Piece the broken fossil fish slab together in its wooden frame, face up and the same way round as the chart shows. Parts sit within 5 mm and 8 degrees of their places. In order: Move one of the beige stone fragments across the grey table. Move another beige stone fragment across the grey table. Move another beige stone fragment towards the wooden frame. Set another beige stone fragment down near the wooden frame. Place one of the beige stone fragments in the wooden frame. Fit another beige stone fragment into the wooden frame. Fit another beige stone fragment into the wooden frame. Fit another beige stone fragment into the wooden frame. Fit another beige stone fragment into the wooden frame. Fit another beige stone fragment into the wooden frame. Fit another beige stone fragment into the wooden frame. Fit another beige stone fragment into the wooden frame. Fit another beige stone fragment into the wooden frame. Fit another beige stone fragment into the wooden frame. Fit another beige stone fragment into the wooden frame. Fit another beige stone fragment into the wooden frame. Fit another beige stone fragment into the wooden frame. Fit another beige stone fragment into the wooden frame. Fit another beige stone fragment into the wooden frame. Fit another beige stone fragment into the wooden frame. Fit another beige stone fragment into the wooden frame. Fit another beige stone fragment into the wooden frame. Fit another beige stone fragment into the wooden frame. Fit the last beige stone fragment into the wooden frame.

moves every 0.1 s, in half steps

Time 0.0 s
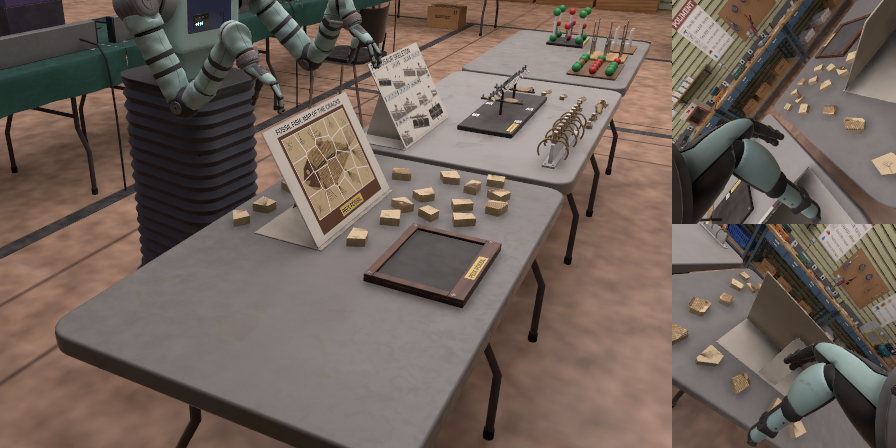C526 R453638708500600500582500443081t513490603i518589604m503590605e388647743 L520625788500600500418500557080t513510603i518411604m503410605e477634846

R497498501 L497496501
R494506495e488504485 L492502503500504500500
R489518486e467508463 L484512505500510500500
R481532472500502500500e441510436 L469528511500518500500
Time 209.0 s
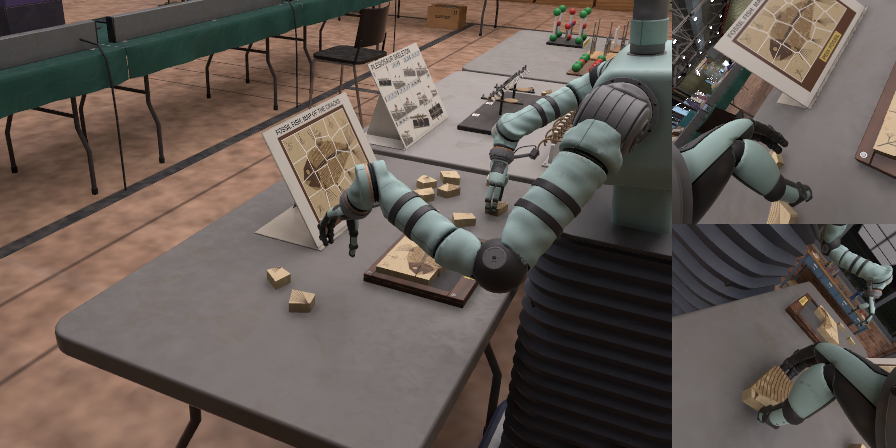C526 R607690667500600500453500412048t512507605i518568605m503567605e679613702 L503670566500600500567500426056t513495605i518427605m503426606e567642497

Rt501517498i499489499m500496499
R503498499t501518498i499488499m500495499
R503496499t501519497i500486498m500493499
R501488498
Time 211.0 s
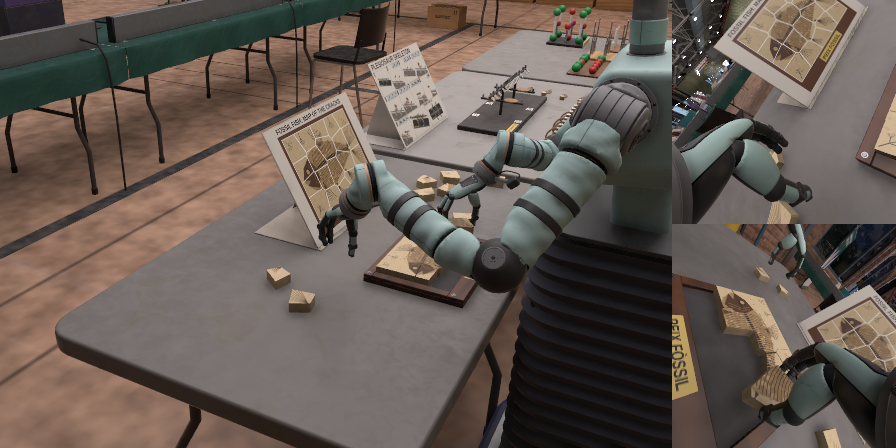C526 R571677609500600499400500503045t512509604i518567605m503566605e644651665 L502670566500600500567500426056t513495605i518427605m503426606e567642497

R454502415503546499500e447528369
R457508422501544498500
R464510434500542500500e459500400
R479508458502532501500e466492440
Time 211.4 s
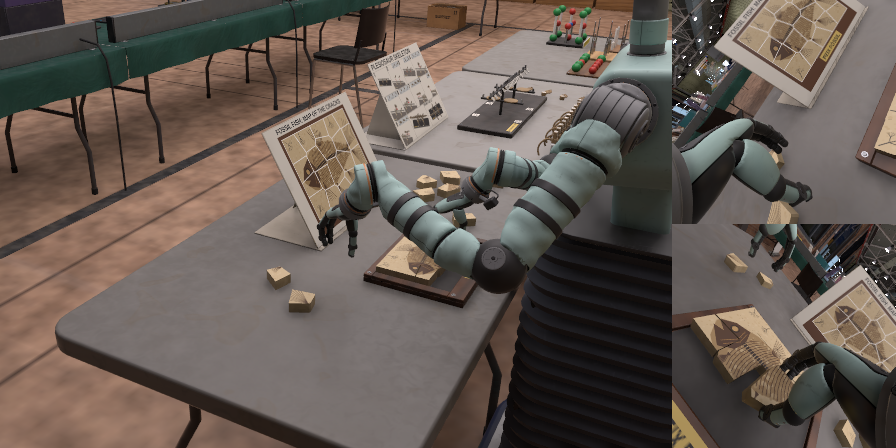C526 R561678593501600500406501535045t512509604i518567605m503566605e634655639 L502670566500600500567500426056t513495605i518427605m503426606e567642497

R491504478502522501500e475490474 L504496502
Re487492491
R503498499
hold
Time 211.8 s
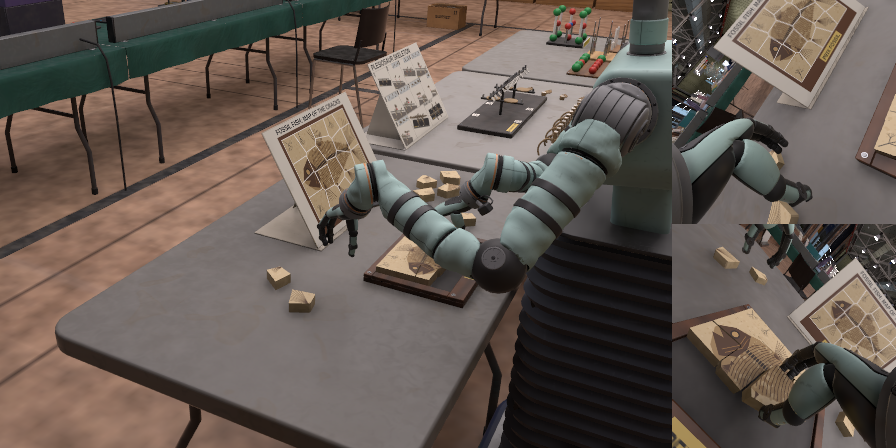C526 R561679591500600500409500541045t512509604i518567605m503566605e631654635 L502670566500600500567500426056t513495605i518427605m503426606e567642497

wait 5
R504496502
hold
hold
R502502501499502502500e494496508
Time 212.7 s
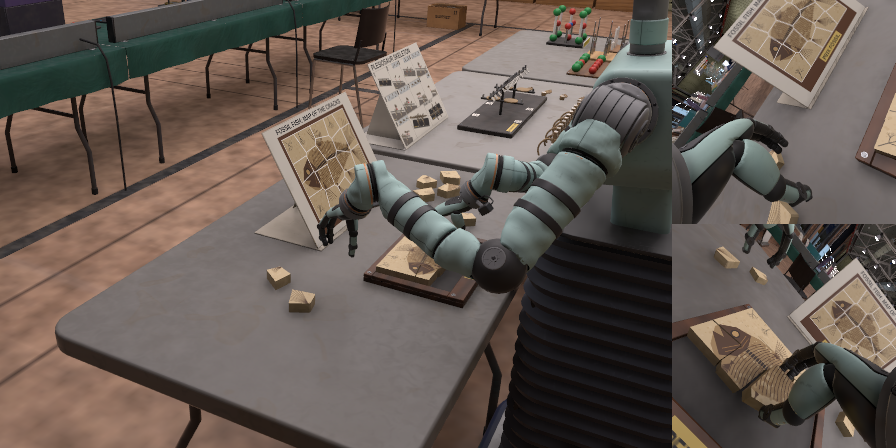C526 R561679591501600500409500541045t512509604i518567605m503566605e631654636 L502670566500600500567500426056t513495605i518427605m503426606e567642497

R501506503e492494516
R503510504e491494518
R504512502e491494518
R500510500
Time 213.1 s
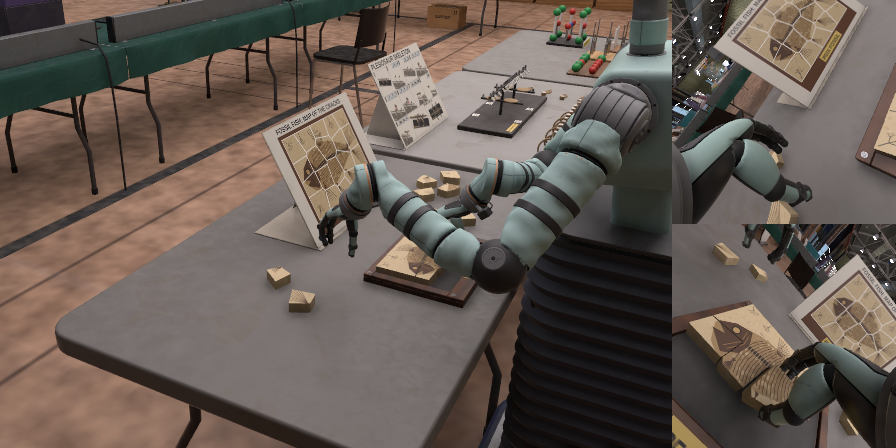C526 R561682592500600500409500542045t512509604i518567605m503566605e629652639 L502670566500600500567500426056t513495605i518427605m503426606e567642497

R498504499
R498500499
R498500499499500502500
R504502497503500511500
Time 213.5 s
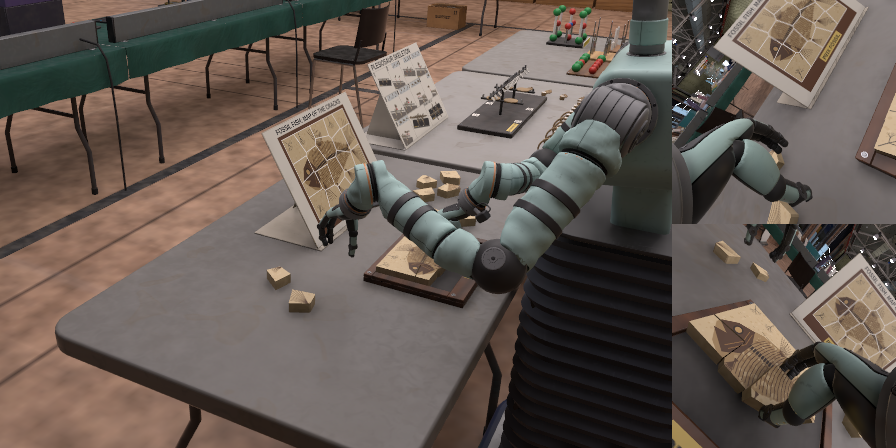C526 R560684591500600500409500542045t512509604i518567605m503566605e628652639 L502670566500600500567500426056t513495605i518427605m503426606e567642497

R508504497508500520500
R510504498509500522500
R510502498510500521500
R508500497508500515500
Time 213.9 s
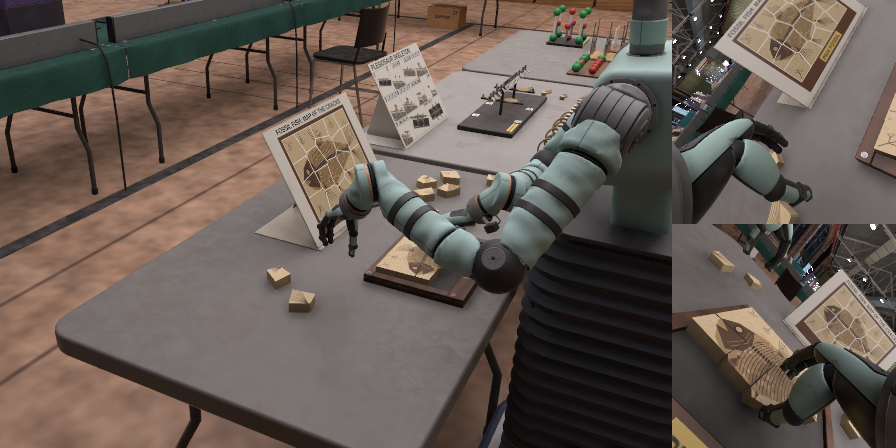C526 R560685591486599505410485542045t512509604i518567605m503566605e630653641 L502670566500600500567500426056t513495605i518427605m503426606e567642497

R505500498504500509500t501514499i499490499m501495499
R503500499502500505500t500505500i500497500m500498500
Rt500499500i500501500m500501500
Rt500499500i500501500
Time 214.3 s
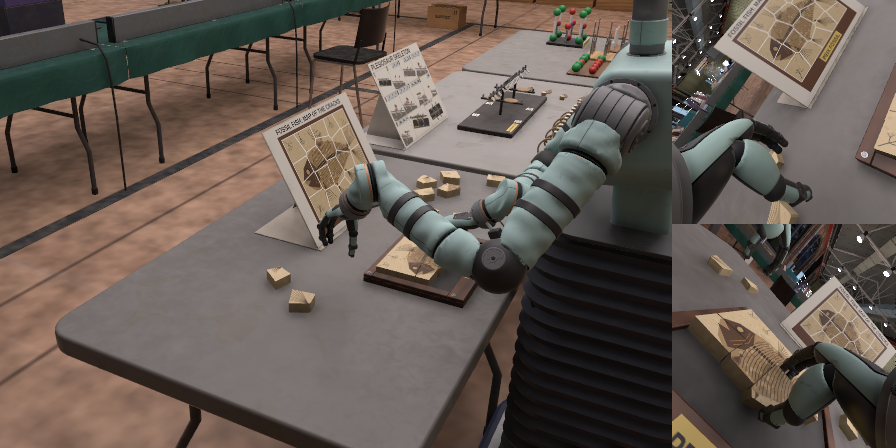C526 R561686591480598509412478541046t512508604i518568605m503566605e631653641 L502670566500600500567500426056t513495605i518427605m503426606e567642497

Rt500499500i500502500m500502500
Rt500498500i500502500m500503500
Rt500495500i500506500m500507500
Rt501496500m500507500
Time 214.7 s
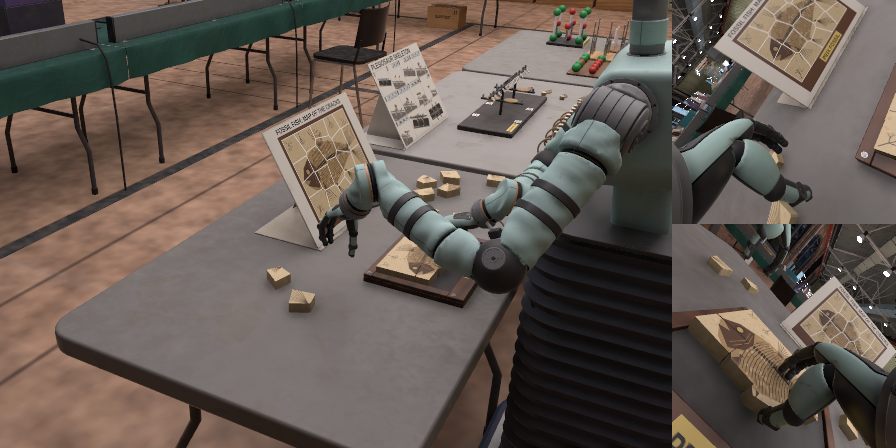C526 R561685591480598508412478541053t512505604i518571605m503570605e631653641 L502670566500600500567500426056t513495605i518427605m503426606e567642497

hold
Rt501500500
hold
R498496504
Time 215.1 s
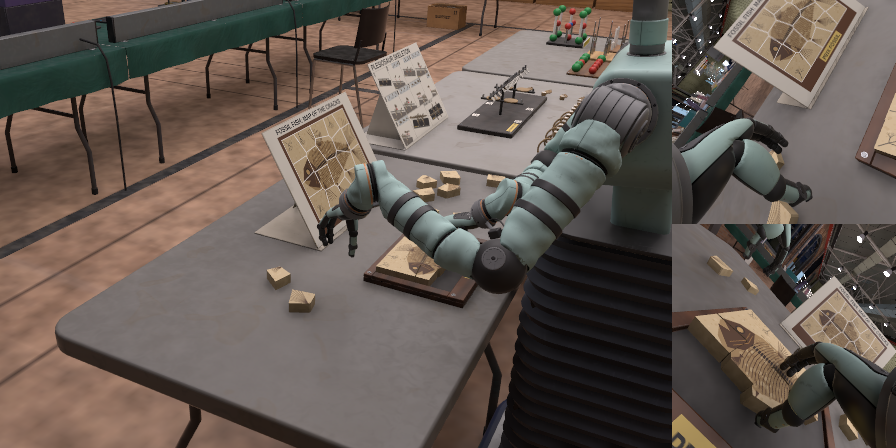C526 R561685591480598508412478541059t513503604i518575605m503575605e631653641 L502670566500600500567500426056t513495605i518427605m503426606e567642497

R492494507
R492496507
R495496504e489492503
hold
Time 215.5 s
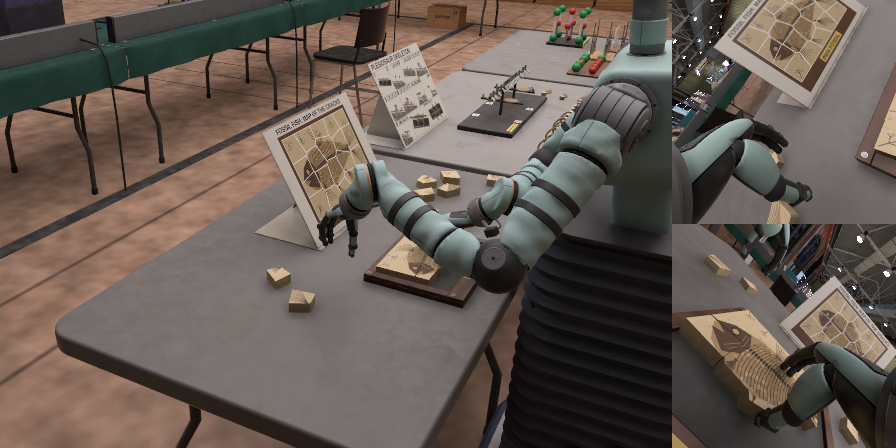C526 R559685592480598508412478541060t513503604i518575605m503575605e629652642 L502670566500600500567500426056t513495605i518427605m503426606e567642497

hold
R504498500t500501500
R505498498
hold
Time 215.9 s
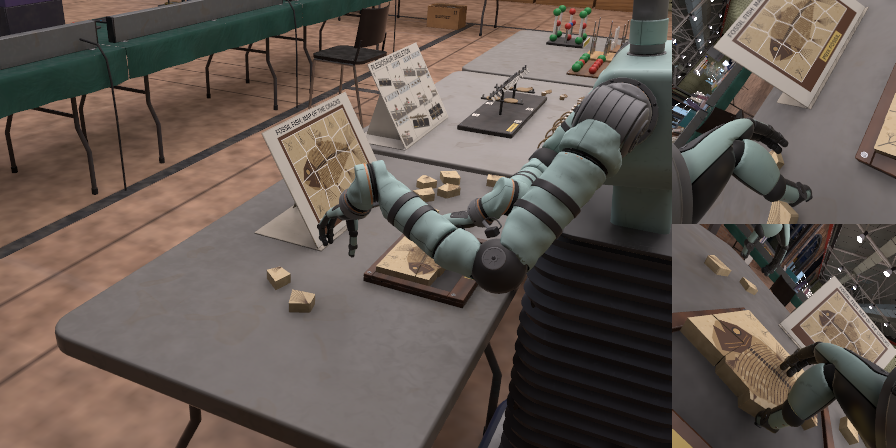C526 R559685592480598508412478541060t513503604i518575605m503575605e629652642 L502670566500600500567500426056t513495605i518427605m503426606e567642497

R504496500
hold
hold
R502490501
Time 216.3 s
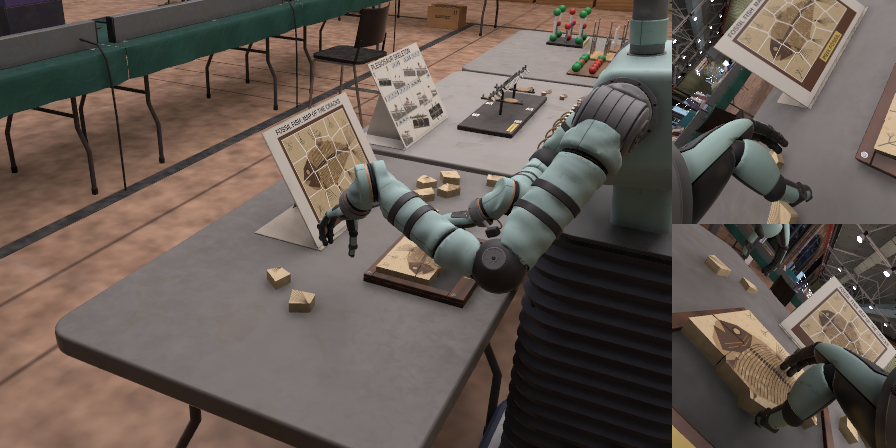C526 R559685592480598508412478541059t513503604i518575605m503575605e630652642 L502670566500600500567500426056t513495605i518427605m503426606e567642497

R502480505500502500500
R505472521496512498500
R510468541495522497500t500498500i500503500m500503500
R515468566491534495500t500495500i500506500m500506500e533518497
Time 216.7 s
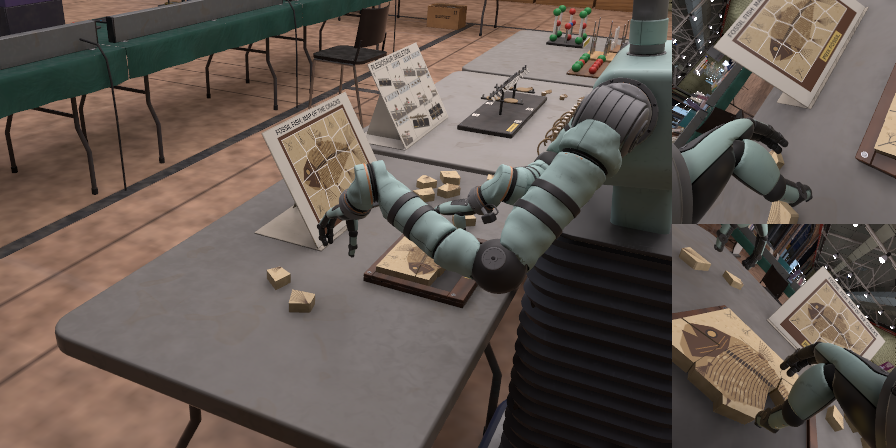C526 R561679598482598507417481552062t513502604i518576605m503577605e633654641 L502670566500600500567500426056t513495605i518427605m503426606e567642497

R519472589490542493500e538520497
R520484600491546491500e539520493
R520494605491546491500e537516490
R520496605492546489500e532512487
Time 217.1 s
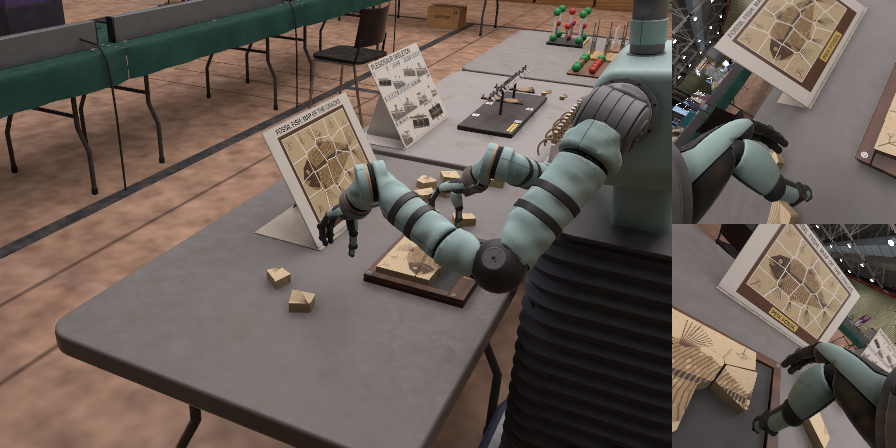C526 R565676620491600503438492578070t513498604i518581605m503581605e641658640 L502670566500600500567500426056t513495605i518427605m503426606e567642497

R521498603492546489500e520510483
R523500604496548491500e513508484
R523498604497548492500e506504485
R523498604499546493500e498498490
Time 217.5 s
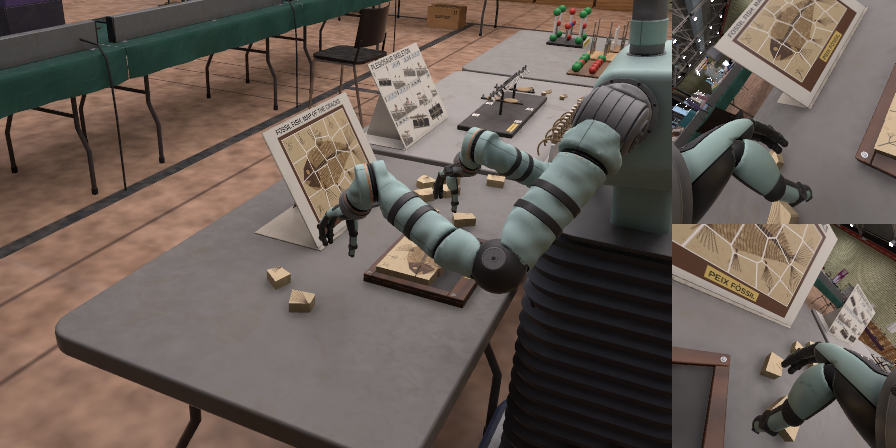C526 R569676642499600500469500595070t513498604i518581605m503581605e645660637 L502670566500600500567500426056t513495605i518427605m503426606e567642497

R523498604500546496500e494498499
R523498604501546498500e490496506
R523498604503546499500e486494511
R523498604503546499500e481492515
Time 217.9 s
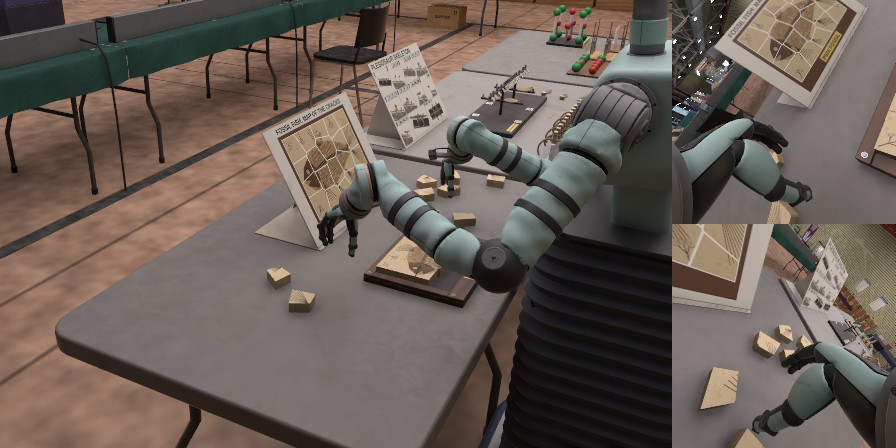C526 R574677665501600499503501600070t513498604i518581605m503581605e644659638 L502670566500600500567500426056t513495605i518427605m503426606e567642497

R522500601502546501500e477490522
R522506601502548501500e476486528
R522512601503548499500e475484535
R519518589503546499500
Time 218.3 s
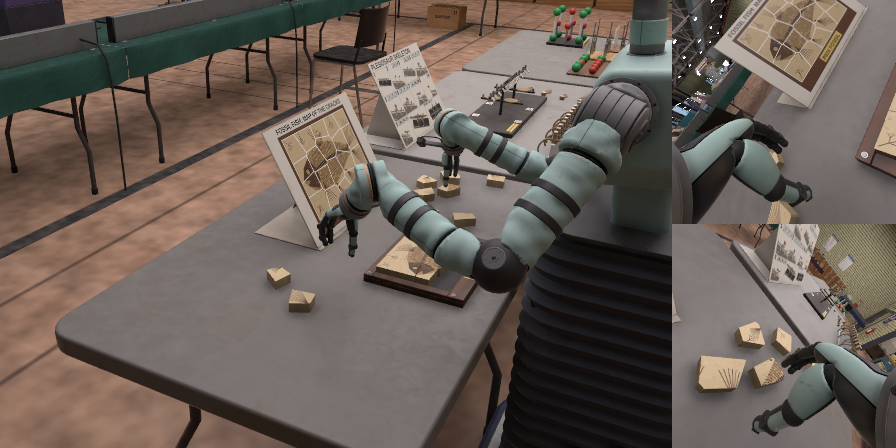C526 R578679687501600499538501593070t513498604i518581605m503581605e638657643 L502670566500600500567500426056t513495605i518427605m503426606e567642497

R516520569502542501500
R510516541502534501500
R504508518502522501500
R502502505502512501500
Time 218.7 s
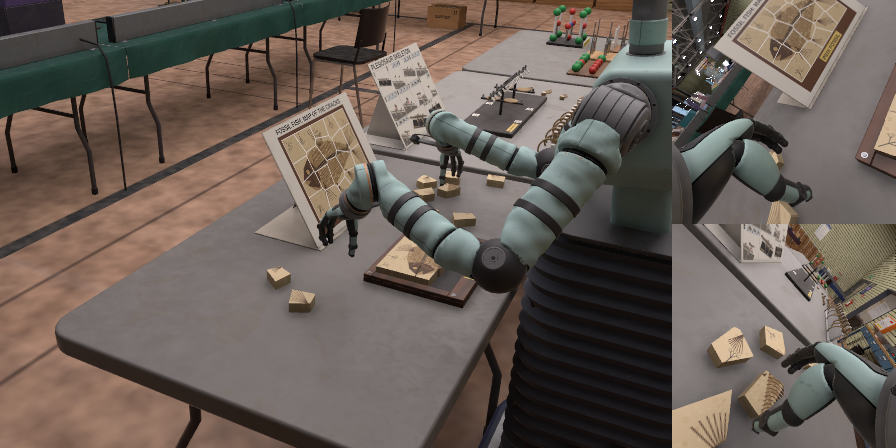C526 R579682695500600499556501583070t513498604i518581605m503581605e633654645 L502670566500600500567500426056t513495605i518427605m503426606e567642497

hold
hold
hold
R504512502
R504524500
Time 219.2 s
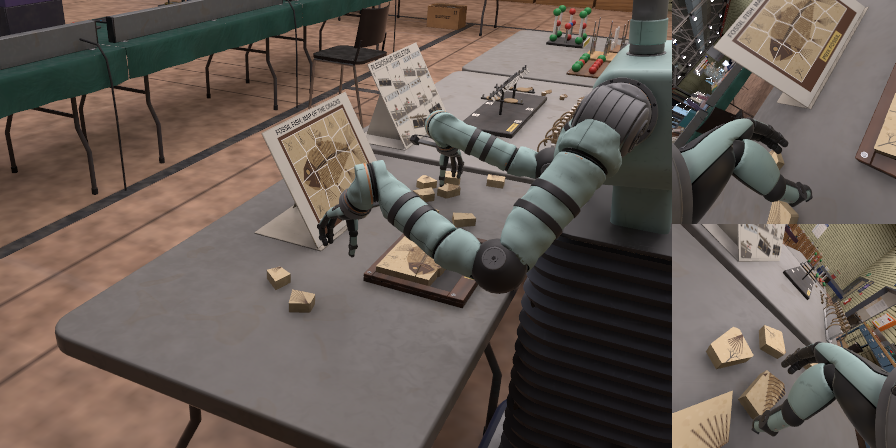C526 R579684695500600500558500582070t513498604i518581605m503581605e633654646 L502670566500600500567500426056t513495605i518427605m503426606e567642497

R503528499
R502524501t500503500i500498500m500497500
R502514501502500501500t500509500i500492500m500492500
R503504499t500513500i500488500m500488500
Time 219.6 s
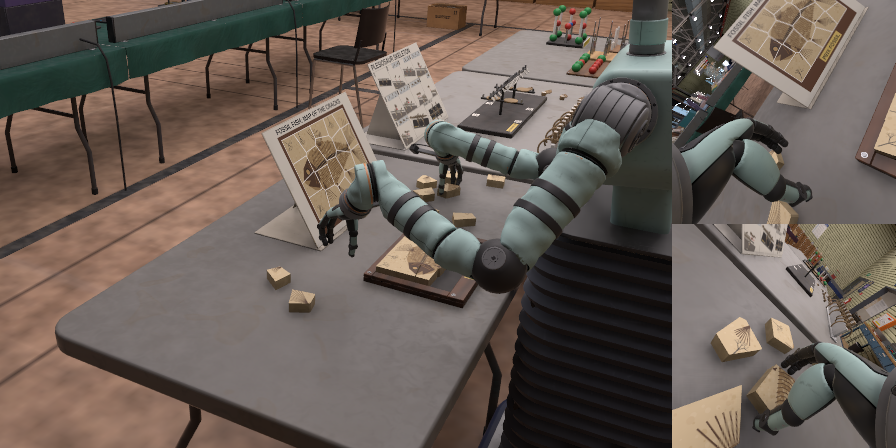C526 R579689695500600500558500582067t513500604i518580605m503580605e635654647 L502670566500600500567500426056t513495605i518427605m503426606e567642497

R503500499i500489500m500489500
Rt500503500i499500500m501500500
R502498501t500508500i499499500m500500499
Rt500516499i499494500m500497499
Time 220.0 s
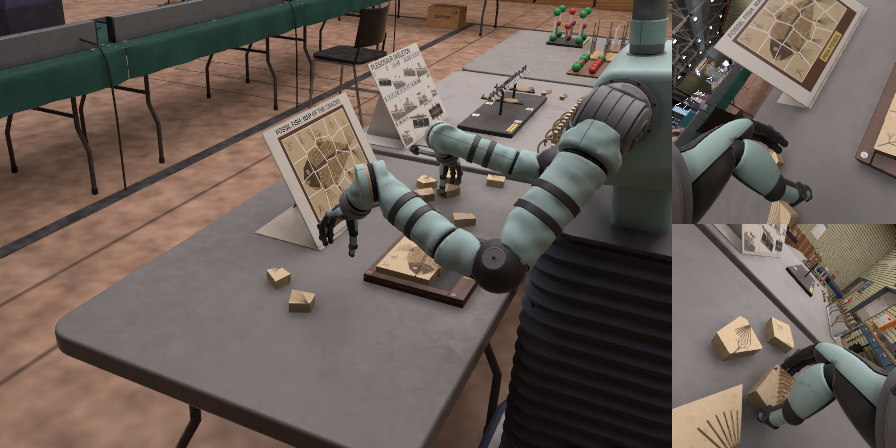C526 R579690695500600500558500582052t513508605i517572606m503574605e635654647 L502670566500600500567500426056t513495605i518427605m503426606e567642497

Ri500492500
Rt501517498i500488499m500491499
Ri500488499
R502488501t501517498m500491499
R503476499500498500500
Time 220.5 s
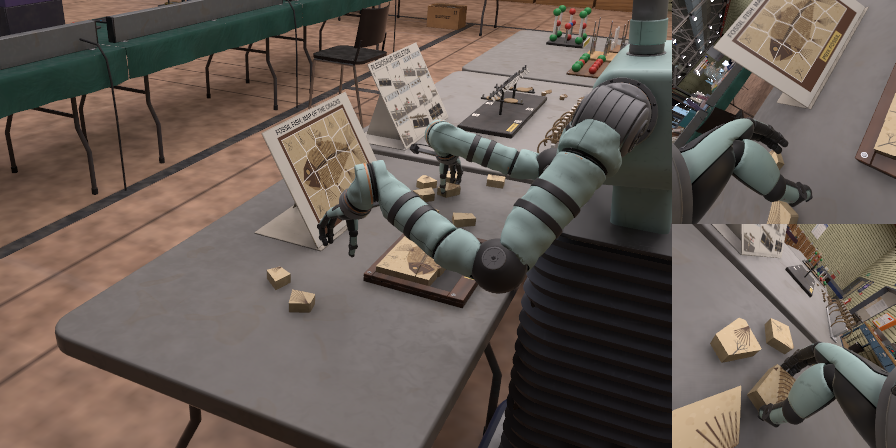C526 R579689695500600500558500582050t513509605i518571605m503573605e635654647 L502670566500600500567500426056t513495605i518427605m503426606e567642497

R500464491500490500500e503500499
R498458481500478500500
R499454468500462500500
R496456455498450499500
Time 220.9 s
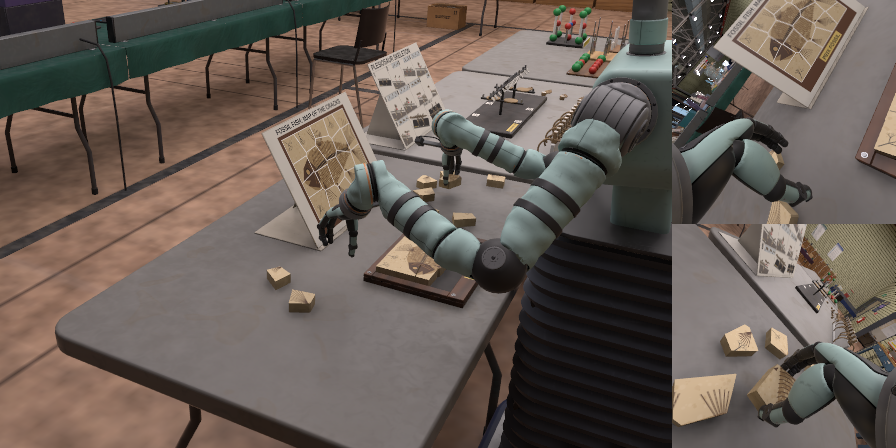C526 R579680689500600500538500592050t513509605i518571605m503573605e638656645 L502670566500600500567500426056t513495605i518427605m503426606e568642497

R494468447498444499500
R494480443500442500500e543512518
R495490441500442500500e543510529
R494496443498442499500e540506532
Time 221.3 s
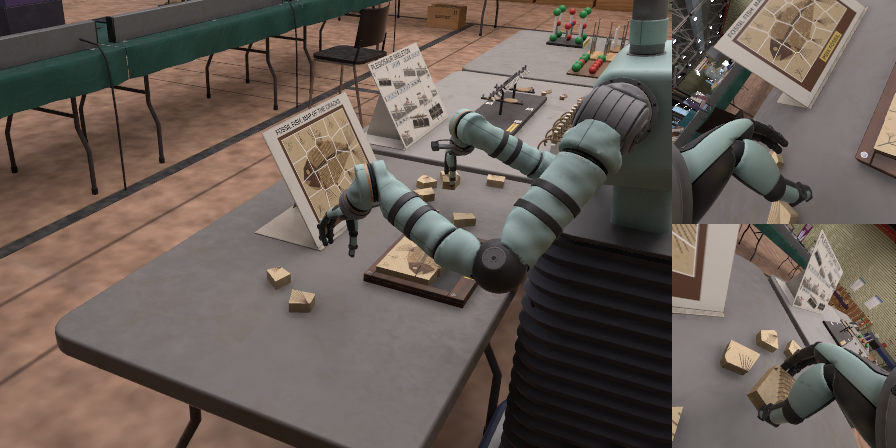C526 R577676677500600501495499600050t513509605i518570605m503573605e647659648 L503670566500600500567500426056t513495605i518427605m503426606e567642497

R494500443498442499500e535500536
R492498442497442501500e531494541
R492498442497444501500e526490545
R494498443498444499500e521486547
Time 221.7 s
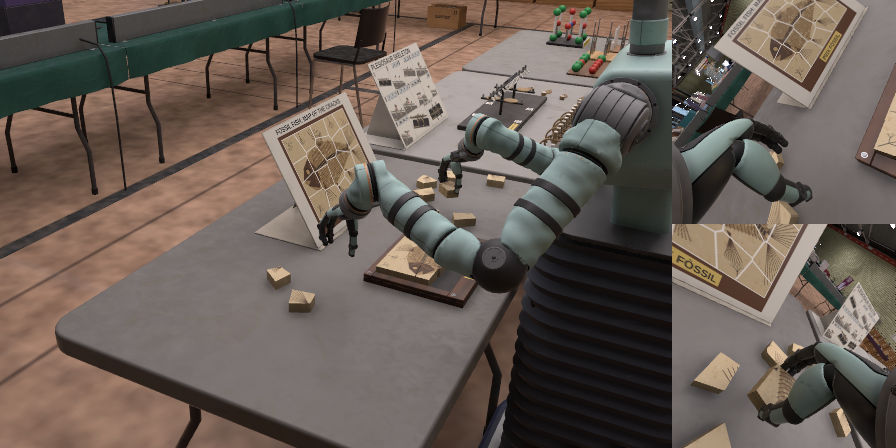C526 R575676664500600501454499589050t513509605i518570605m503573605e654658657 L502670566500600500567500426056t513495605i518427605m503426606e567642497

R494498443498442499500e515484549
R492498442497442501500e508480549
R492498442497442501500e505478547
R494496443497442501500e499474545
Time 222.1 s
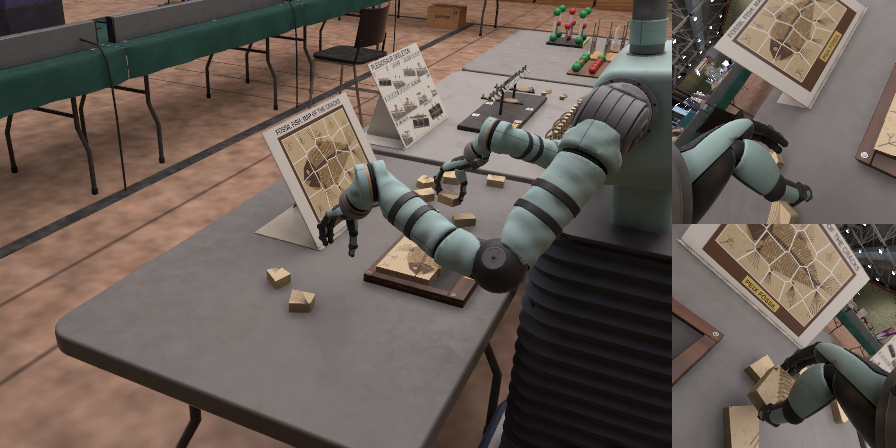C526 R573677651500600501420500560050t513509605i518570605m503573605e657654667 L502670566500600500567500426056t513495605i518427605m503426606e567642497

R494496443497442501500e494474542
R492496442498442499500e487474538
R492496442498442499500
R492496442497442501500
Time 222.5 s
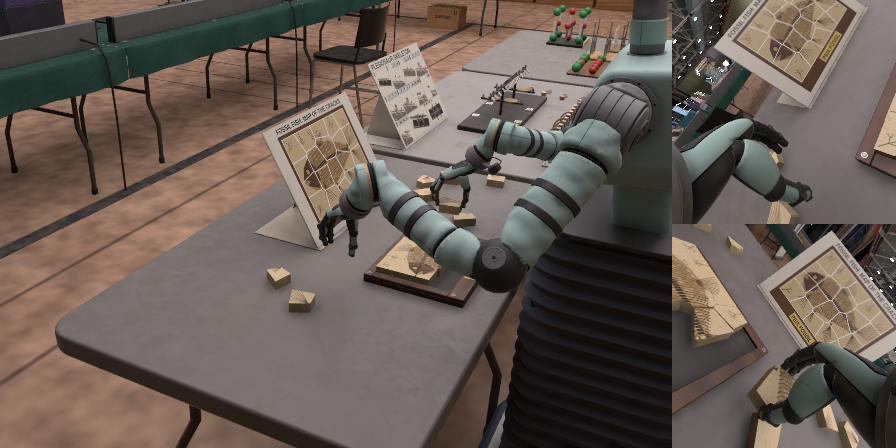C526 R571677637501600501402501520050t513509605i518570605m503573605e654649674 L502670566500600500567500426056t513495605i518427605m503426606e567642497

R492496442497442501500
R493496444497442501500
R491496444497442501500
R491496444497442501500
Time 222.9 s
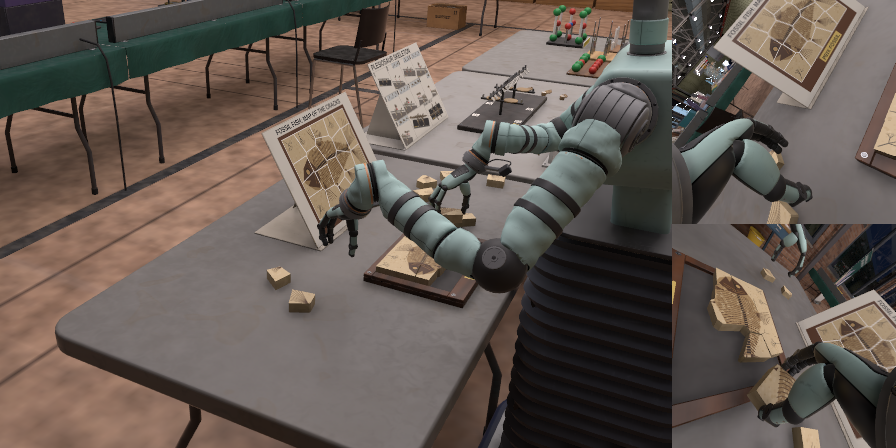C526 R569677625500600500403500476050t513509605i518570605m503573605e648644678 L502670566500600500567500426056t513495605i518427605m503426606e567642497

R492496442498442499500
R492496442500444500500
R492498442499444502500
R491500444497442501500
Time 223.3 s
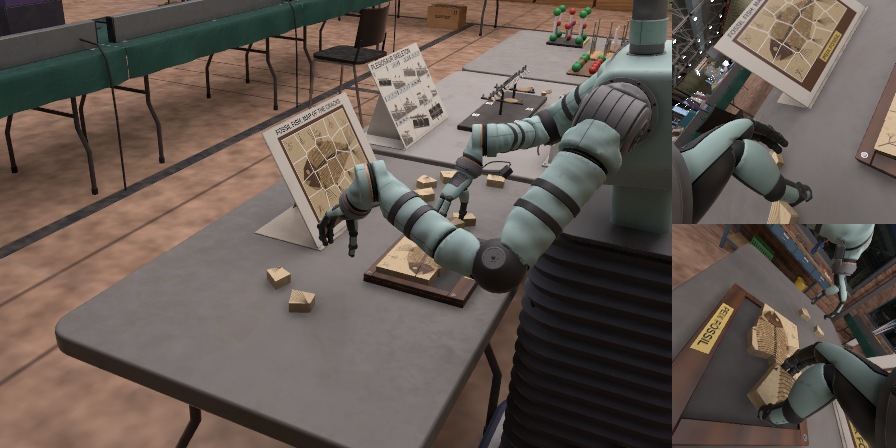C526 R568677611500600501423500437050t513509605i518570605m503573605e638639678 L502670566500600500567500426056t513495605i518427605m503426606e567642497

R491504448498442499500
R492506455497446501500
R495504470497458501500
R498500486500472500500t500518497
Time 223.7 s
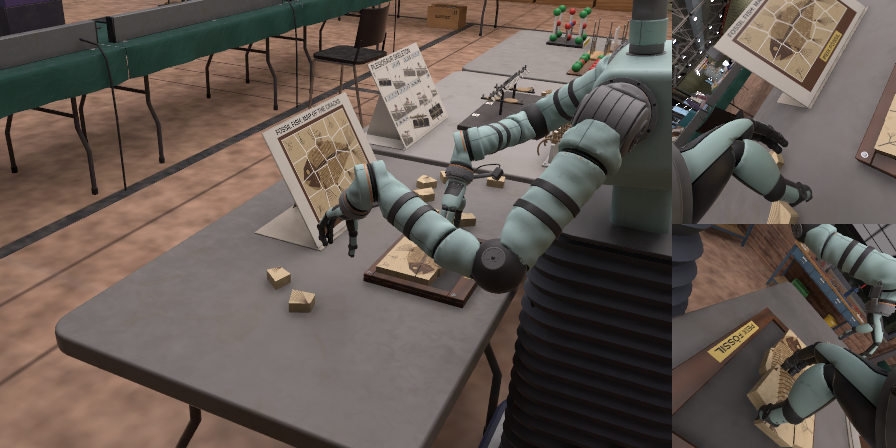C526 R566679603500600500450500413050t513509605i518570605m503573605e629635676 L502670566500600500567500426056t513495605i518427605m503426606e567642497

R500498496500486500500
hold
hold
R502500501499498502500
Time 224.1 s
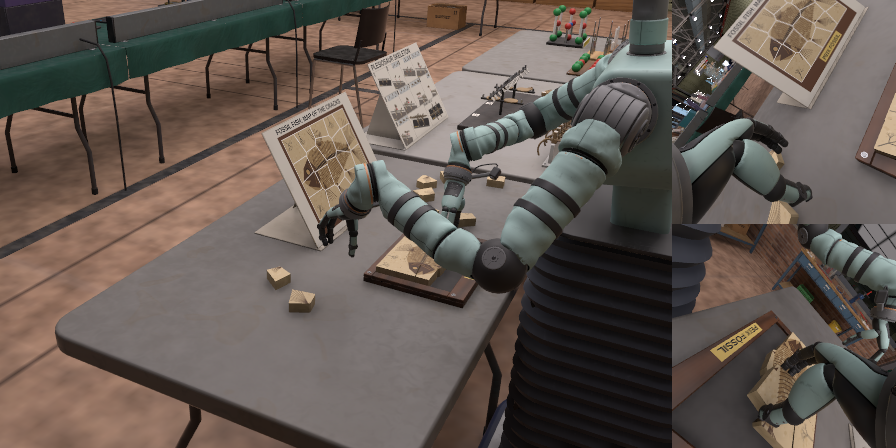C526 R566679603500600500454500411050t513509604i518570605m503573605e627634675 L502670566500600500567500426056t513495605i518427605m503426606e568642497

R504504502500496500500
R504510502
R502514501
R500510500
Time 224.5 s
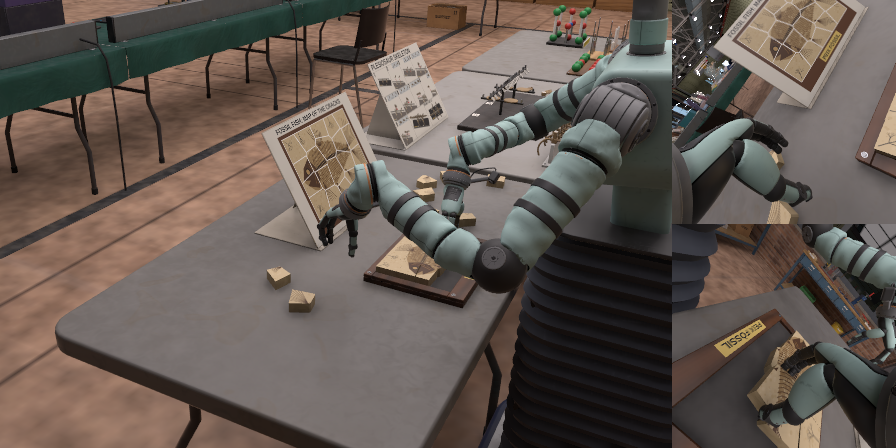C526 R566682603500600500455500411050t513509604i518570605m503573605e627635675 L502670566500600500567500426056t513495605i518427605m503426606e567642497

R498504499
R496500498
R496498498499500502500
R501502503490500506500
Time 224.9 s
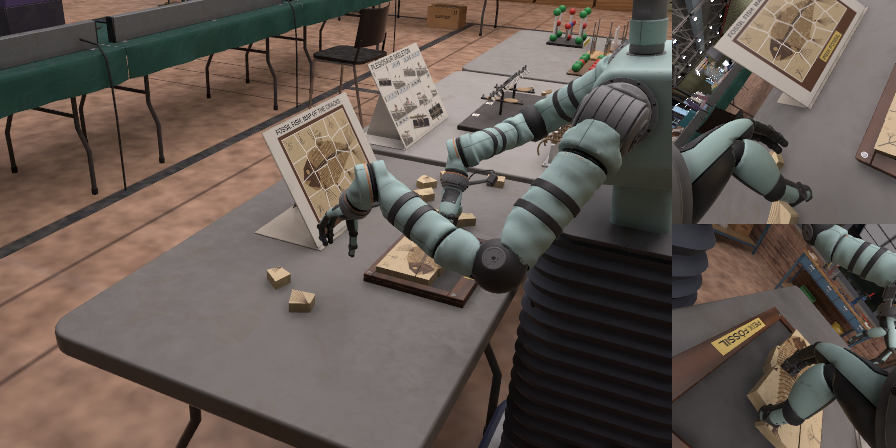C526 R565683603499600499455498411050t513509604i518570605m503572605e627636674 L502670566500600500567500426056t513495605i518427605m503426606e567642497

R505506507481500510500
R506506510477500513500
R505504507478500511500
R503502506485500508500
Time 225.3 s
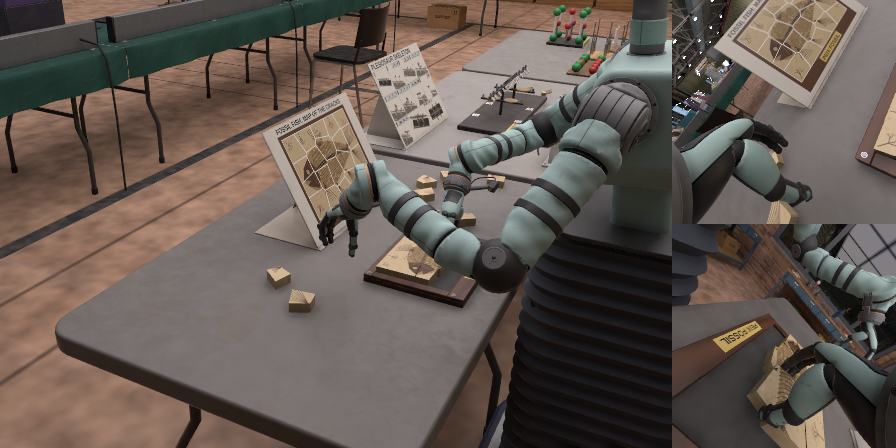C526 R565685604492598483456481412050t513509604i518570605m503572605e635640675 L503670566500600500567500426056t513495605i518427605m503426606e568642497

R504500505490500506500t500514499i500492500m501495500
R504500502t500505500i500497500m500498500
Rt500499500i500501500m500501500
Rt500499500i500501500
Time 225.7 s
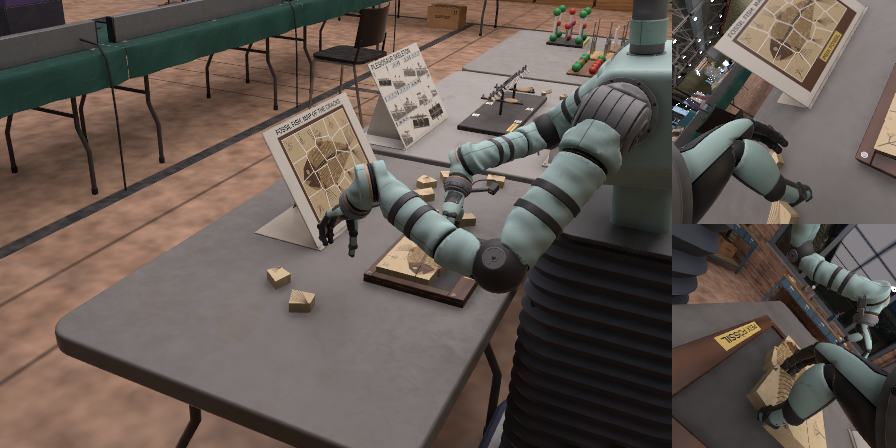C526 R565685604490597480456477413053t513507605i518571606m503573605e638641676 L502670566500600500567500426056t513495605i518427605m503426606e567642497

Rt500498500i500502500m500502500
Rt500498500i500502500m500502500
Rt500493500i500506500m500506500
Rt500494500i500505500m500504500
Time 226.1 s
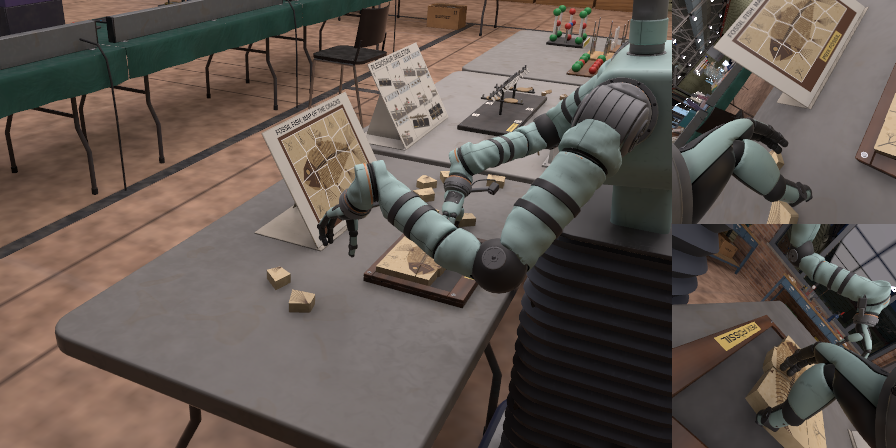C526 R566685604490597480456477413061t513503605i518576606m503577605e638641676 L502670566500600500567500426056t513495605i518427605m503426606e567642497

Rt500496500m500502500
hold
R503496499
R500496496
R497496489
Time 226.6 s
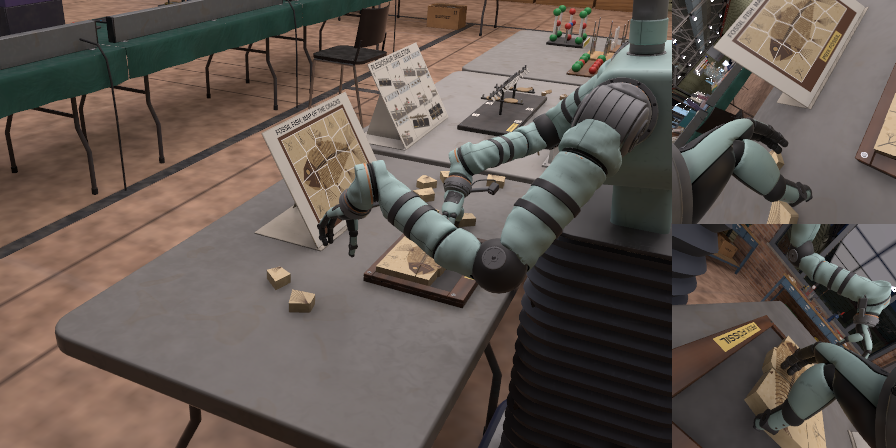C526 R565685603490597480456477413065t513500605i518577606m503578605e637641675 L502670566500600500567500426056t513495605i518427605m503426606e567642497

R497494489
R498496495
R501496498t500501500
hold
R504498502
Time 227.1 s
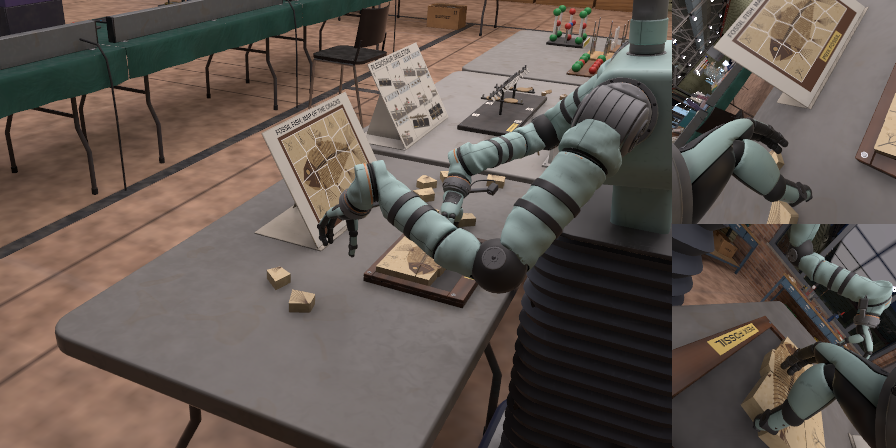C526 R565685602490597480456478413065t513500604i518577606m503578605e636641674 L502670566500600500567500426056t513495605i518427605m503426606e567642497

R504498505
hold
hold
hold
